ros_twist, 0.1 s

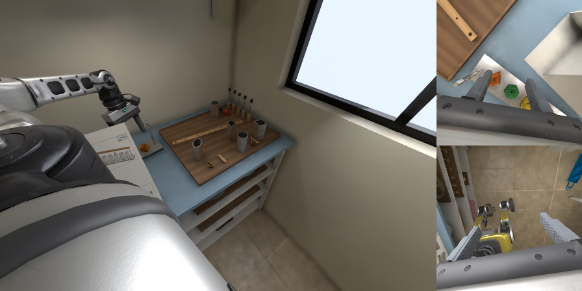R 249 -205 406, 0 0 -100, 0 -100 0, 110. L 227 618 137, 8 -23 -97, -94 -33 0, 63. Base. Head 43 44. Camera 99 56 533, 53 49 -69, 68 -73 0

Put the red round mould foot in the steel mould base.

right_twist: {linear: {x: 0.000, y: 0.000, z: 0.000}, angular: {x: 0.00, y: 0.00, z: 0.00}}
right_gripper: {position: 0.110}
left_twist: {linear: {x: 0.000, y: 0.000, z: 0.000}, angular: {x: 0.00, y: 0.00, z: 0.00}}
left_gripper: {position: 0.063}
cmd_vel: {linear: {x: 0.277, y: -0.004}, angular: {z: -0.23}}
head: {pan: 0.00, tilt: 0.00}
